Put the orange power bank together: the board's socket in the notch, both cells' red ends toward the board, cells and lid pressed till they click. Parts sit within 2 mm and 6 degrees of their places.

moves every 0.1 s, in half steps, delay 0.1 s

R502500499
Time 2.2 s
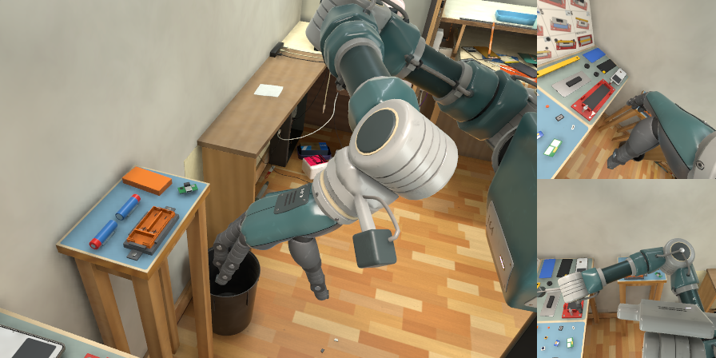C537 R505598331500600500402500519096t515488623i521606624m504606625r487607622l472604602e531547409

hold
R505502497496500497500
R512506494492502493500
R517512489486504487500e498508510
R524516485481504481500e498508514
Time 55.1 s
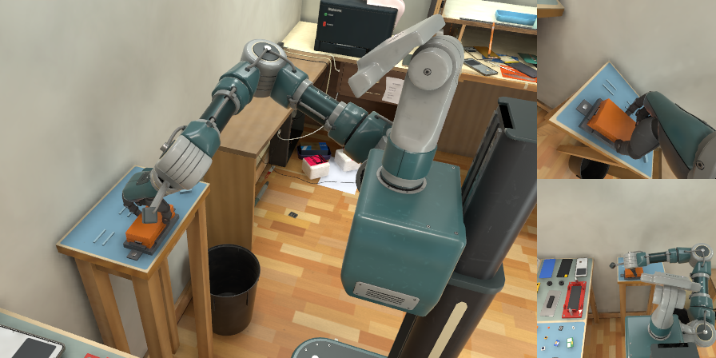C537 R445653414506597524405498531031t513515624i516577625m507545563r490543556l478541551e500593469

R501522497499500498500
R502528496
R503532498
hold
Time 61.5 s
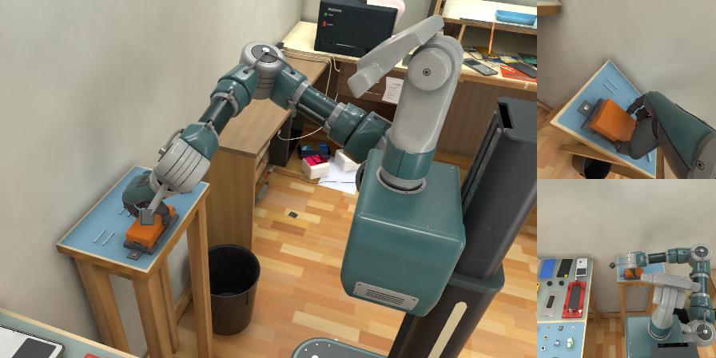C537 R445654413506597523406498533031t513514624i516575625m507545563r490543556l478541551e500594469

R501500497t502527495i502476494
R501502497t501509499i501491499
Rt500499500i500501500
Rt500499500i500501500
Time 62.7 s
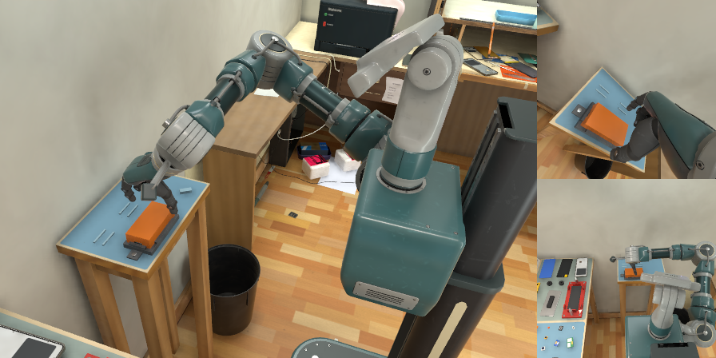C537 R448640412505598518406498533056t514498624i515595625m507543571r490541561l478539555e503589471

R547406487476500507500r500499503e541470532
R545424489476500504500r500500502l501500502
R528456491485500503500
Rr500501502l500500502
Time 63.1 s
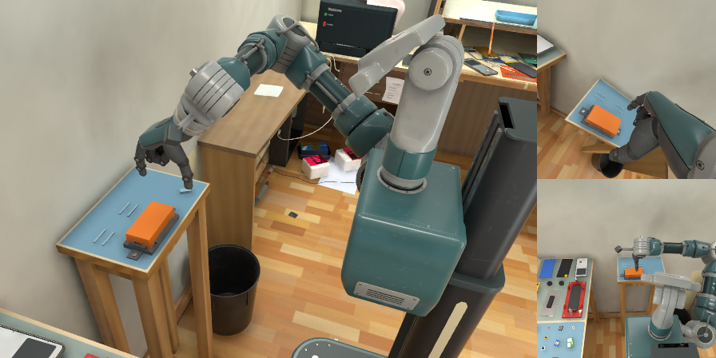C537 R457622410500600501406500534057t515498624i515596625m507544574r490539565l479539558e511582477

R502500496l500500502
hold
hold
hold
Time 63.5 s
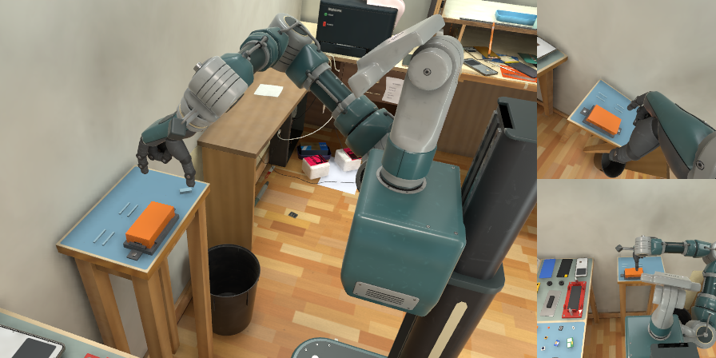C537 R457622410500600500406500534057t515498624i515596625m507544574r490540566l478539560e512582478

hold
hold
hold
hold
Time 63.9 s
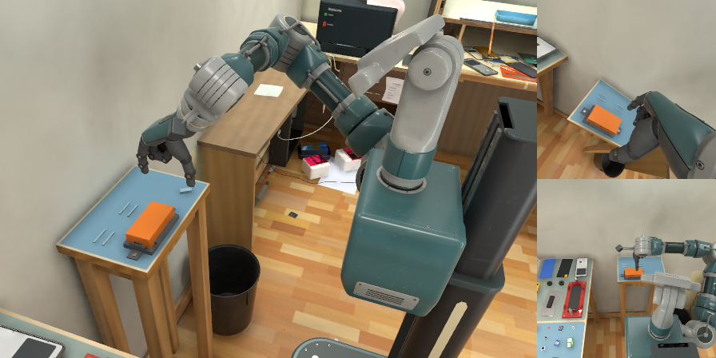C537 R457622410500600500406500534057t515498624i515596625m507544574r490540566l478539560e512582478

hold
hold
hold
hold
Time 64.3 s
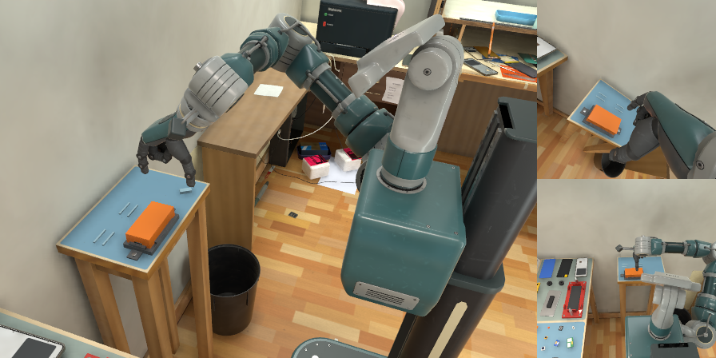C537 R457622410500600500406500534057t515498624i515596625m507544574r490540566l478539560e512582478

done
